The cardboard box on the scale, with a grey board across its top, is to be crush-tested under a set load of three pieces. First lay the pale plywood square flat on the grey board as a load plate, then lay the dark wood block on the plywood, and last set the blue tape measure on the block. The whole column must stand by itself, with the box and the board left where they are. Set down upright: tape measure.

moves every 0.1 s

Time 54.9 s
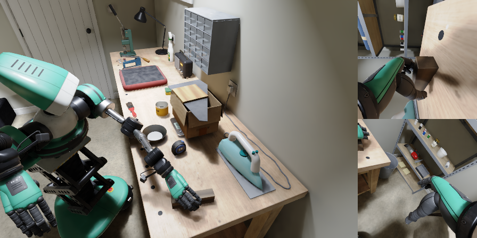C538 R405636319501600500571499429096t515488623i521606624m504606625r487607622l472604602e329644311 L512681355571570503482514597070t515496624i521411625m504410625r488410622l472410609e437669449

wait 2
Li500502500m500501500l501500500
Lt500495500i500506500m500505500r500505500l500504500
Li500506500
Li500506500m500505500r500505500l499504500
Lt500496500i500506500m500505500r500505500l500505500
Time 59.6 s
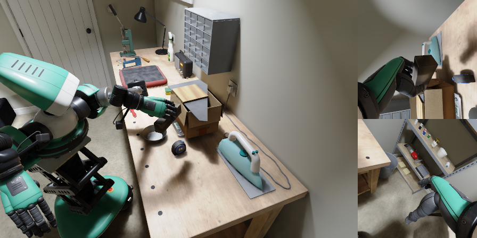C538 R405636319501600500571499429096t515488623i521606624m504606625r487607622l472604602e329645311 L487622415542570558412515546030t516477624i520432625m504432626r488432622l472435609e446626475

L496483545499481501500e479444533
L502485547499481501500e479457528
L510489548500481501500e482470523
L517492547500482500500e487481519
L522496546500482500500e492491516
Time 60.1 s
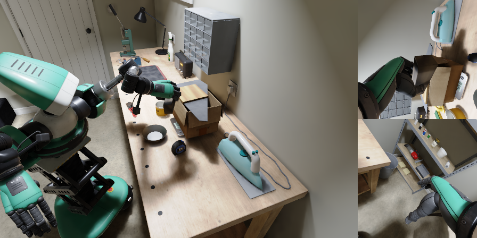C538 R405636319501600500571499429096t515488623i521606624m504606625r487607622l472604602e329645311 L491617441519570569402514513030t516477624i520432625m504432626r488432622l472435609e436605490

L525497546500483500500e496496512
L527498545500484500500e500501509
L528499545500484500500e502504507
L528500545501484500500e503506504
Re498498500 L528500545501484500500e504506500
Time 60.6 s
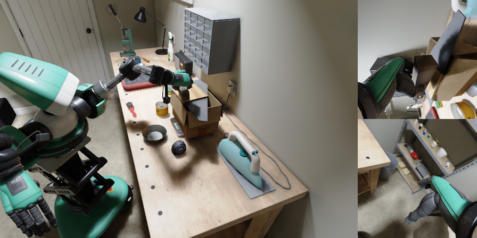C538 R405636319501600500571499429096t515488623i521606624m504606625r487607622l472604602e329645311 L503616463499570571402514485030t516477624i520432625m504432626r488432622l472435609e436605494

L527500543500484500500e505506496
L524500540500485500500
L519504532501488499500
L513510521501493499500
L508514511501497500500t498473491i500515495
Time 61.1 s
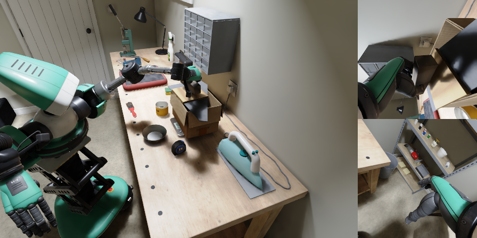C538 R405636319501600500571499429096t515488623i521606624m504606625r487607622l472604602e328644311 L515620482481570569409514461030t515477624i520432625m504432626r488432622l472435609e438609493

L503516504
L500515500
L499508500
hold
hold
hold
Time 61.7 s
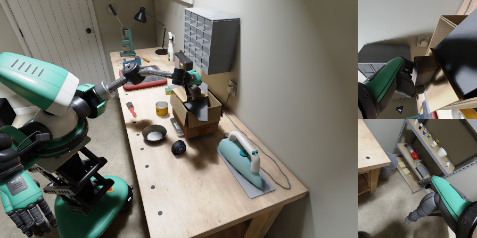C538 R405636319501600500571499429096t515488623i521606624m504606625r487607622l472604602e328644311 L515624482481570569409514461030t514478624i521433625m504432626r488432622l472435609e440612495

hold
hold
L500501500
L500503500
L499504500
L499504500
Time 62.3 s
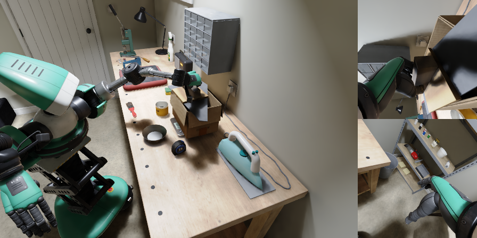C538 R405636319501600500571499429096t515488623i521606624m504606625r487607622l472604602e328644311 L515626482481570569409514462030t514478624i521433625m504432626r488432622l472435609e440612495

L500504500
L500504500t501472492i500514496m500509497
L499504500
L499504500
L500499500
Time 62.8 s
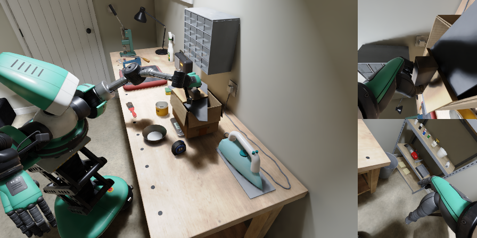C538 R405636319501600500571499429096t515488623i521606624m504606625r487607622l472604602e328644311 L515628482481570569409514461030t513477624i521433625m504431626r488431622l472435609e440613496

hold
hold
hold
hold
hold
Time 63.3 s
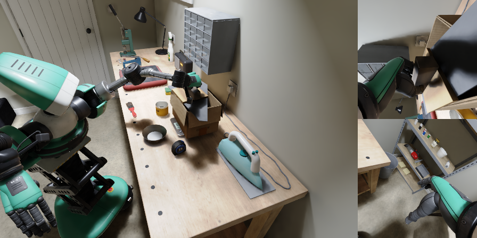C538 R405636319501600500571499429096t515488623i521606624m504606625r487607622l472604602e328644311 L515627482481570569409514461030t514478624i521433625m504431626r488431622l472435609e440613496

Lt501486497i500507498m500505498r500502500
Lt500500499i500501500m500501500r500501500
Lt500501500i500499500m500499500r500499500l500499500
Lt500501500i500498500m500498500r500498500l500498500
Lt500501500i500497500m500497500r500497500l500497500
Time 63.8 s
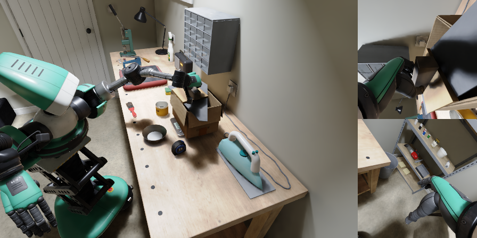C538 R405636319501600500571499429096t515488623i521606624m504606625r487607622l472604602e328644311 L515627482481570569409514461035t514480624i521431625m503429626r488429622l472433609e440613496

Lt500502500i500497500m500497500r500497500l500496500
Lt501506500i500492500m500492500r500492500l500487500
Lt501510500i500487500m500488499r500487500l500482500
Lt501510500i500487500m500488499r500488500l500483500
hold
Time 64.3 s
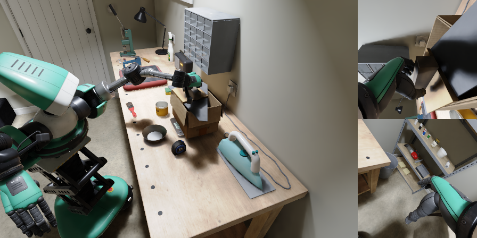C538 R405636319501600500571499429096t515488623i521606624m504606625r487607622l472604602e328644311 L515627482481570569409514461059t515490624i521417625m503416625r488416622l472413609e440613496

hold
Lm501499500
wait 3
Lt500499500
hold
hold
R499497500 L499496501
R498489501e499492501 L498489501500500499500e502501502
R498480501500500499500e496482503 L497480501e501496501
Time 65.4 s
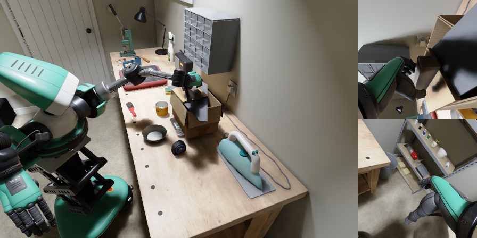C538 R404634319501600500571499429096t515488623i521606624m504606625r487607622l472604602e329643311 L515625482482570569409514462062t515492624i521415625m504415625r487415622l472412609e440613496

R498474502e496475504 L497473503499500499500e499487497
R498475501e499478504 L497473502e499487494
R499477500e499478504 L500476500e499488493
R501477499e496475504 L502478499e498487492
R501480500e495476504 L501481499e498488492
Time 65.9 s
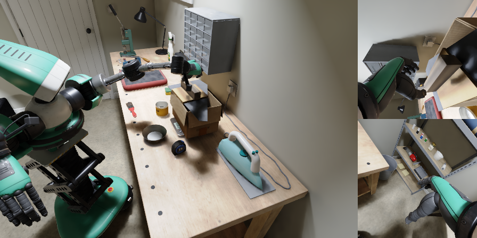C538 R404620320501600500571499429096t515488623i521606624m504606625r487607622l472604602e327630314 L514611483482571568409514461062t515492624i521415625m504415625r487415622l472412609e439606493

R500480500e496477504 L500480500e498488492
R501480500e495476504 L500480500e498488490
R501481500e494475504 L501483500501500500500e498489490
R501488499e493479503 L502489500e498493490
R502495499500500501500e495489501 L502496499e501501492
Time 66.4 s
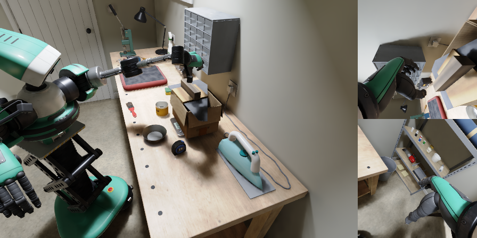C538 R404611320501600500571499429096t515488623i521606624m504606625r487607622l472604602e324617315 L515602483482570569409514461062t515492624i521415625m504415625r487415622l472412609e438600488

R501501499e499497500 L501502499500500501500e501506494
hold
L501498500
hold
L498497500t500501500i500499500m500499500r500498500l501499500
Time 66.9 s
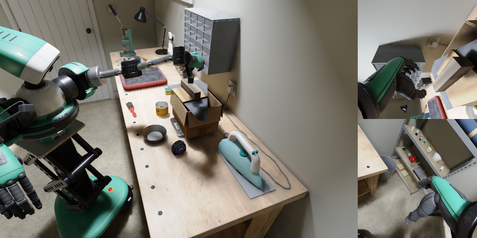C538 R405611319500600500571500429096t515488623i521606624m504606625r487607622l472604602e324617315 L515603482481570569409513461062t515492624i521415625m504415625r487415622l472412609e439602487

R499498501 L496498496500503500500t500502500i500498500m500498500
L493499490499506500500l500499500e499492515
Re500500500 L488501484498510501500e496486521
L483502480497513503500e495486523
L480503475496516504500e496494521
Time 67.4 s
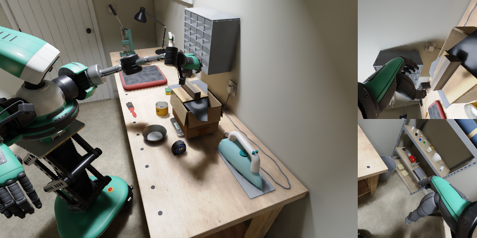C538 R405611319500600500571500429096t515488623i521606624m504606625r487607622l472604602e324617315 L511603476490571569404511474065t515493624i521413625m504413625r487413622l472411609e437598495

L479502473495517504500r500499500e498497516
L479502472495517503500
L479502472495518503500
L480504472496518504500
L480504472496518504500
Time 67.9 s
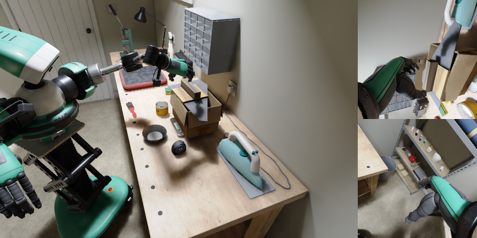C538 R405611319500600500571500429096t515488623i521606624m504606625r487607622l472604602e324617315 L500605461507576564400504506066t515494624i521413625m504413625r487412622l472411609e437599502

L482505473495518504500
L483507474495517504500
L485511475496517503500e501506507
L487513475496518503500e500505506
L489517476496518504500
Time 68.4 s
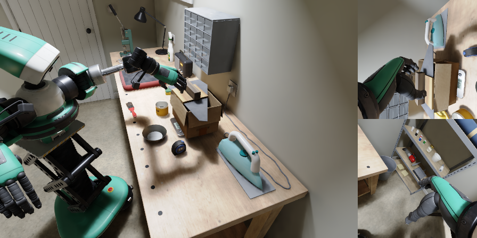C538 R405611319500600500571500429096t515488623i521606624m504606625r487607622l472604602e324617315 L492611446522581554408500538066t515494624i521413625m504413625r487412622l472411609e437602505

L491520476495518504500
L493524476495518503500
L496527477496518503500
L498530478496518503500
L499532479496518504500
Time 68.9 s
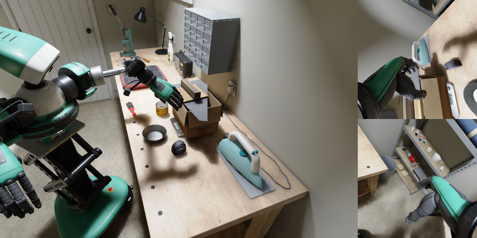C538 R405611319500600500571500429096t515488623i521606624m504606625r487607622l472604602e324617315 L490624433532587538426498567066t515494624i521413625m504413625r487412622l472411609e437610509

L501533480496518504500
L501533480496518503500
L501531483495517503500e498513508
L502530486496516503500
L504532491497510502500
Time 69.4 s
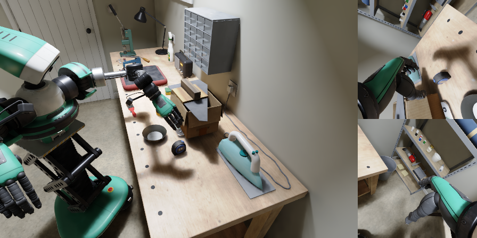C538 R405611319500600500571500429096t515488623i521606624m504606625r487607622l472604602e324617315 L490641423536591521451500587066t515494624i521413625m504413625r487412622l472411609e437618512

L505537494
L505532497
L504524500
L502513501
hold
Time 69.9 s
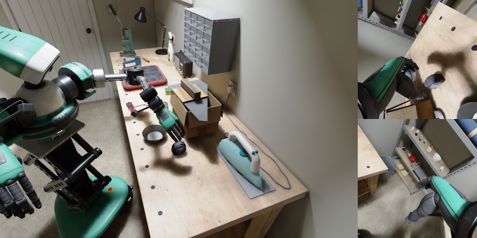C538 R405611319500600500571500429096t515488623i521606624m504606625r487607622l472604602e324617315 L492656421536591519453500588066t515494624i521413625m504413625r487412622l472411609e436624513

hold
hold
hold
L503509502500501500500
L506518504
L507525505
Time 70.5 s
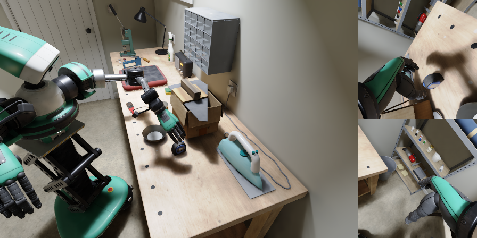C538 R405611319500600500571499429096t515488623i521606624m504606625r487607622l472604602e324617315 L493660422536591518454500589066t515494624i521413625m504413625r487412622l472411609e436626513

L507526504
L506527503
L505525502e499505502
L503522502500501500500
L502517502
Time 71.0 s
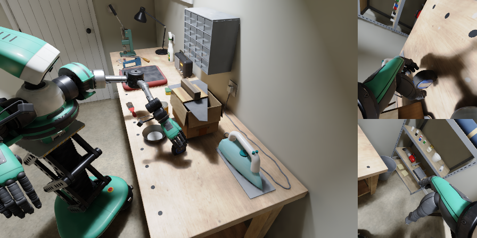C538 R405611319500600500571499429096t515488623i521606624m504606625r487607622l472604602e325617315 L496673423536591518454500589066t515494624i521413625m504413625r487412622l472411609e435630514

L501509501
L500503500
hold
hold
Lt500497500i500503500m500503500r500502500l500501500
Lt500494500i500506500m500505500r500505500l500504500
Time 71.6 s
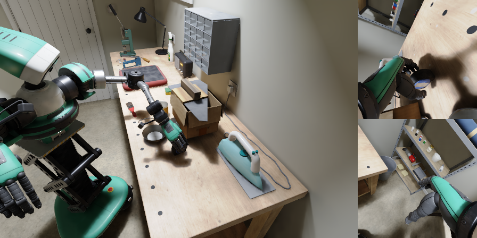C538 R405611319500600500571500429096t515488623i521606624m504606625r487607622l472604602e325617315 L497676423536591518455500589063t515492624i521414625m504414625r487413622l472412609e435630514

hold
Lt500495500i500505500m500505500r500505500l500504500
Lt500496500i500505500m500505500r500505500l500504500
Lt500496500i500505500m500505500r500505500l500505500
Lt500496500i500505500m500505500r500505500l500504500
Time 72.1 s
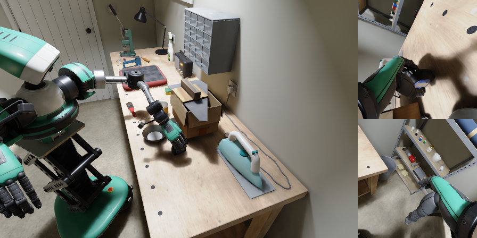C538 R405611319500600500571500429096t515488623i521606624m504606625r487607622l472604602e325617315 L497676423536591518455500589048t515485624i521423625m504422625r488421622l472419609e435630514

Lt500496500i500505500m500505500r500505500l500504500
Lt500496500i500505500m500505500r500505500l500504500
Lt500496500i500505500m500505500r500506500l500504500
Lt500496500i500505500m500505500r500506500l500505500
Lt500496500i500499500m500504500r500506500l500505500
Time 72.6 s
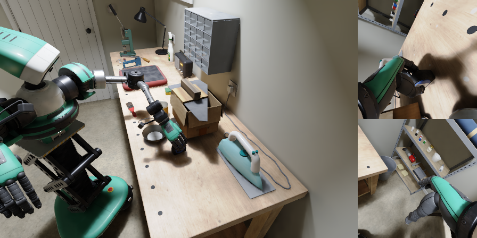C538 R405611319500600500571500429096t515488623i521606624m504606625r487607622l472604602e325617315 L497676423536591518455500589035t515480624i521429625m504429625r488429622l472425609e435630514

Lt500496500i500498500m500504500r500506500l500505500
Lt500496500i500498500m500505500r500506500l500505500
Lt500496500r500506500l500505500
Lt500501500m500502500r500501499l501505500
Lt501490498i500505499m500502499r500501499l501502500
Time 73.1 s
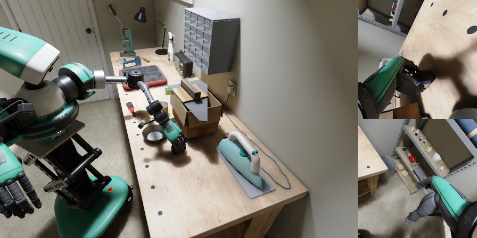C538 R405611319500600500571500429096t515488623i521606624m504606625r487607622l472604602e325617315 L497676423536591518455500589032t515477625i521427625m504433626r487434622l472433609e435630514

Lt501479494i499511498m500504498
Lt502471490i499515496m500507497r500504499
Lt502474491i499512497m500508497
Li500514497m500510497l500501500
Lt501475492r501505499
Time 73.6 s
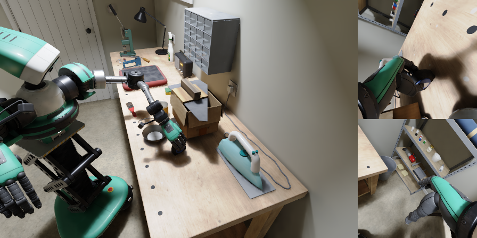C538 R405611319500600500571500429096t515488623i521606624m504606625r487607622l472604602e325617315 L497676423536592518455500589026t517473624i521430625m504432625r487434622l473433609e435630514

hold
L500498500i500514496
L498490499
L495478498
L492464497t499474491
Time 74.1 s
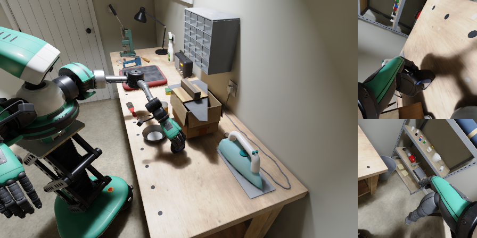C538 R405611319500600500571500429096t515488623i521606624m504606625r487607622l472604602e325617315 L496670423536592518455500589026t517473624i521431625m504433625r488435622l473434609e435629514

L490456497
L490451498
L491450499500499500500
L492450500500494500500e503479494
L494451502500488500500
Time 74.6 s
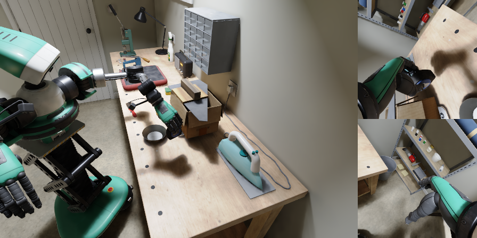C538 R405611319500600500571500429096t515488623i521606624m504606625r487607622l472604602e325617315 L491645422535591520450501586026t517473624i521431625m504433625r488435622l473434609e437621513

L495451504500484500500
L496452506500482500500t498474491
L497452507500481500500
L498453508500481500500
L499455510501482500500e500475484
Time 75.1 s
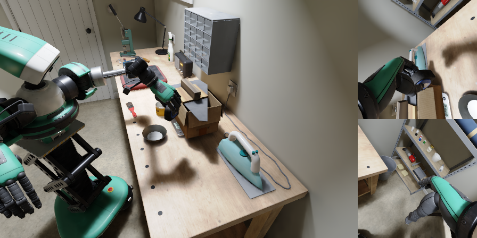C538 R405611319500600500571500429096t515488623i521606624m504606625r487607622l472604602e324617315 L489620426527592530424501565026t516473624i521431625m504433625r488435622l473434609e438610505

L501459513501482500500e499476485
L503465517500482500500e498479489
L506471521500481500500
L510476525500481499500
L512483528501482500500
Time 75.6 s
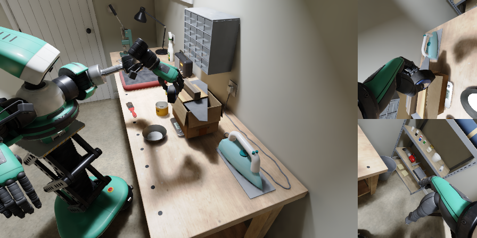C538 R405611319500600500571500429096t515488623i521606624m504606625r487607622l472604602e325617315 L492605438515592537407501536026t516473624i521431625m504433625r488435622l473434609e437600499

L514488531501482500500
L517493534500482500500
L519496537500482499500
L519497539501482500500t497474491m501510496
L519498539501481500500e497496505
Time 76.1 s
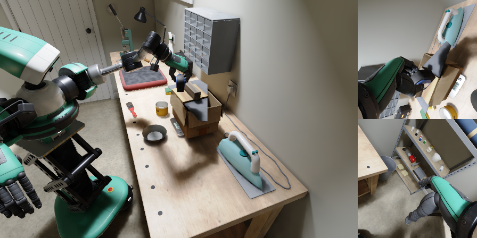C538 R405611319500600500571500429096t515488623i521606624m504606625r487607622l472604602e325617315 L501602457501591541400500503026t515474624i521431625m504433625r488434622l473434609e437598501

L519499539500481500500e498496503
L520498539500482499500e498496502
L520499539501482499500
L518498536501483500500
L516501532500484500500
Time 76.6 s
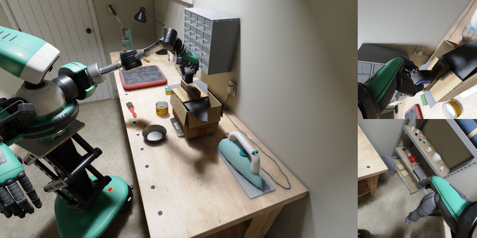C538 R405611319500600500571500429096t515488623i521606624m504606625r487607622l472604602e324617315 L511602477487591539405500469026t515474624i521432625m504433625r488434622l473434609e436596501

L512504524500489499500
L507508515501494499500
L503512507501497500500
L501514502
L500509500
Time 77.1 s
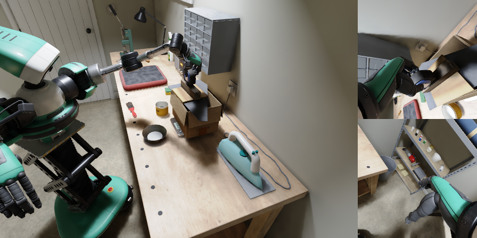C538 R405611319500600500571500429096t515488623i521606624m504606625r487607622l472604602e324617315 L514608483484591538408500461026t515474624i521432625m504433625r488434622l473434609e437598501

hold
hold
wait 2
Lt500474491i499512497
L499498500
hold
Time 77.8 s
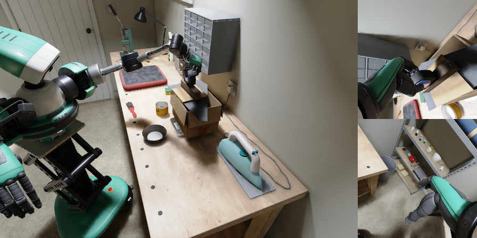C538 R405611319500600500571500429096t515488623i521606624m504606625r487607622l472604602e324617315 L514608483484591538408501461026t515474624i521432625m504433625r488434622l473434609e437599501

hold
hold
L499499500
L499501500
L499503500
L499504500
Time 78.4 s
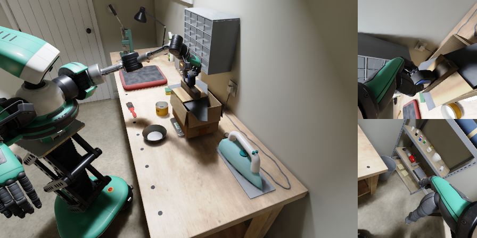C538 R405611319500600500571500429096t515488623i521606624m504606625r487607622l472604602e324617315 L514609483484591538408501461026t515474624i521432625m504433625r488434622l473434609e437599502

L500504499
L500503500
L499503500
L499504500
L499504500
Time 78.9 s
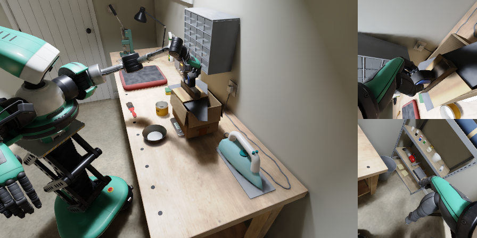C538 R405611319500600500571499429096t515488623i521606624m504606625r487607622l472604602e324617315 L514611483485591538408501461026t515474624i521432625m504433625r487434622l473434609e437600503

L499498500
L500498500
hold
hold
hold
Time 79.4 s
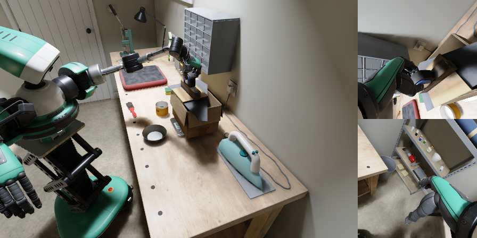C538 R405611319500600500571500429096t515488623i521606624m504606625r487607622l472604602e324617315 L514611483484591538408500461026t515474624i521432625m504433625r487434622l473434609e437600503

hold
L500500501t499483495i500508498m500507497r500503499
Lt500496499i500502499m500502499r500501500
Lt500501500i500499500m500499500r500499500l500499500
Lt500501500i500498500m500498500r500498500l500498500
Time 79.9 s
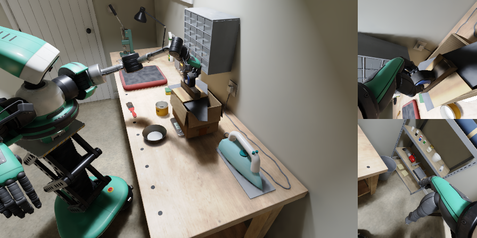C538 R405611319500600500571499429096t515488623i521606624m504606625r487607622l472604602e324617315 L514611483484591538408501461030t515476624i521431625m504432625r487433622l473434609e437600503

Lt500501500i500498500m500498500r500497500l500497500
Lt500502500i500497500m500497500r500497500l500497500
Lt500507500i500493500m500494500r500491500l500490500
Lt500512500i500488501m500489500r500488500l501488500
Lt500514500i500486500m500486500r500485499l501486500
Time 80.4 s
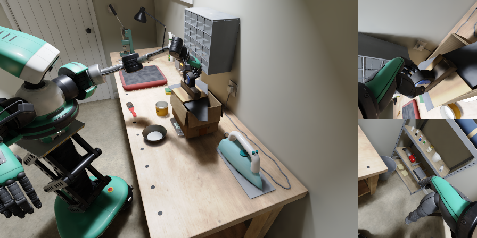C538 R405611319500600500571500429096t515488623i521606624m504606625r487607622l472604602e324617315 L514611483484591538408501461047t515484624i521420626m504423625r487422622l473422610e437600503

Li500491500l500491500
Li500497500
Ll499496500
hold
hold
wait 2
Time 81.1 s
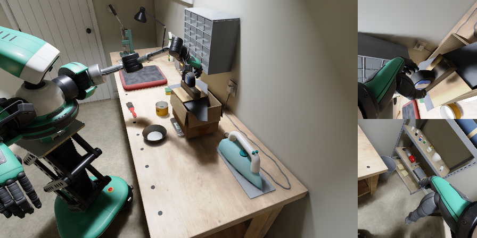C538 R405611319500600500571500429096t515488623i521606624m504606625r487607622l472604602e324617315 L514611483484591538408501461062t515492624i521415626m504415625r487414621l472412610e437600503

L499489500
L499478500
L498468499
L495466498
L482471493e493482500
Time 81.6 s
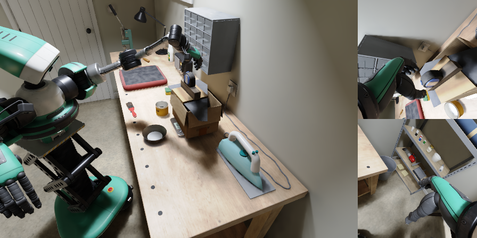C538 R405611319500600500571500429096t515488623i521606624m504606625r487607622l472604602e324617315 L512598482484591538408500461062t515492624i521415626m504415625r487414621l472412610e436594498

L469480487500500499500e487476518
L459490485e480468528
L452498484e475465528
L450502483499500501500e473467522
L451501483e474470516
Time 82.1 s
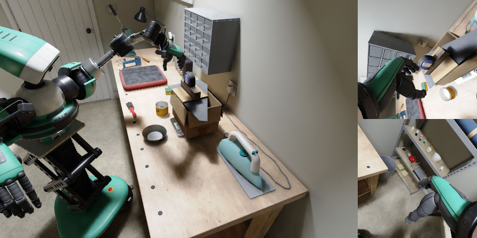C538 R404611319500600500571500429096t515488623i521606624m504606625r487607622l472604602e324617315 L489595474486591538408502461062t515492624i521415626m504415625r487414621l472412610e425579509

L456501484e478476510
L463500487e481480505
L473501490e487486502
L482500494e491491501
L491500497
